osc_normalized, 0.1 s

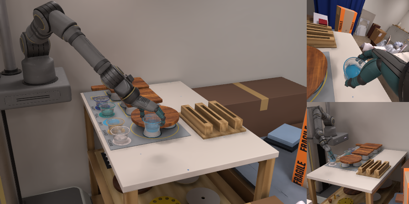R 415 -441 122, 28 25 -93, 69 -73 1, 59, tips 12 3 105, 20 74 106, 5 74 105. Base. Camera 58 -1397 616, 32 86 -38, 94 -35 0

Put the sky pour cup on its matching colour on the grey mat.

[-0.049, 0.134, -0.005, 0.014, 0.009, 0.113, -0.10, 0.000, 0.000, 0.000, 0.000, 0.000, 0.000, 0.000, 0.000, 0.000, 0.000, 0.000, 0.000]
